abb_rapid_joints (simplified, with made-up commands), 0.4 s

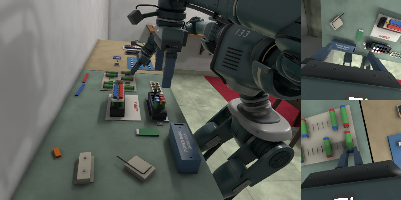R joints 101 93 -119 122 -120 50 -139, 416 -409 27, 50 0 -87, -1 -100 0, 17. L joints 119 47 -95 114 -66 97 -112, 378 175 239, 0 0 -100, 0 -100 0, 110. Torso joints 322. Base. Camera 488 665 417, -16 -87 -46, -99 12 11
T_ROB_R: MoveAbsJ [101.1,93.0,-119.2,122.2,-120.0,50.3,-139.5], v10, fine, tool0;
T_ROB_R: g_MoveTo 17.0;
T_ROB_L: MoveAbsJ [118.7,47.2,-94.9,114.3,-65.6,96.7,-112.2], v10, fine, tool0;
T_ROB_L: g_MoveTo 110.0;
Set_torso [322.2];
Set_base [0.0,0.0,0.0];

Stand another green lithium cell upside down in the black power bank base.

T_ROB_R: MoveAbsJ [104.1,85.9,-112.8,124.1,-108.4,67.1,-132.5], v150, fine, tool0;
T_ROB_R: g_MoveTo 10.1;
T_ROB_L: MoveAbsJ [118.7,47.2,-94.9,114.2,-65.6,96.7,-112.3], v10, fine, tool0;
